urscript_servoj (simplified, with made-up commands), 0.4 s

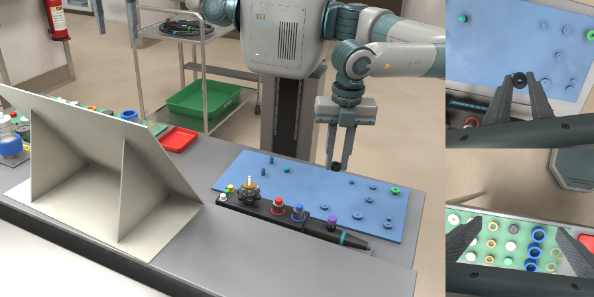R joints 22 114 -3 123 -60 95 -151, 344 -495 1131, 0 0 -100, 0 100 0, 128. L joints 94 54 -87 105 94 -95 71, 586 330 972, 0 0 -100, -34 94 0, 25. Torso joints 660. Base. Camera 1447 462 1520, -76 -39 -52, -45 89 -1
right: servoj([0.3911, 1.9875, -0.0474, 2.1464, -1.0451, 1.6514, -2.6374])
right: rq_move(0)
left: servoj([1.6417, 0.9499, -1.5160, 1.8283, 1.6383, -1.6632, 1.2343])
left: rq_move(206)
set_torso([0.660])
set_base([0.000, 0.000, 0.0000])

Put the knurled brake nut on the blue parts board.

right: servoj([0.3865, 1.9923, -0.0393, 2.1409, -1.0395, 1.6546, -2.6405])
left: servoj([1.5416, 1.0006, -1.5678, 1.8745, 1.5512, -1.5523, 0.9180])
left: rq_move(255)
set_torso([0.657])
set_base([0.000, 0.000, 0.0001])
